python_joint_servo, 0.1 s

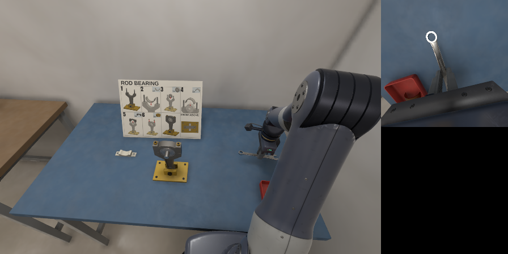R joints 18 37 92 0 51 -100, 477 -137 70, 0 0 -100, 99 -14 0, 13. Torso joints 515. Base. Head 2 45. Camera 23 156 693, 70 3 -71, 4 -100 0
arm.servo_j([0.317, 0.649, 1.601, -0.004, 0.895, -1.746])
arm.gripper.move(0.013)
torso.move(0.515)
base.move(0.000, 0.000, 0.000)
head.move(0.041, 0.790)

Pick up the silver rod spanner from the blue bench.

arm.servo_j([0.241, 0.523, 1.701, 0.001, 0.923, -1.769])
arm.gripper.move(0.000)
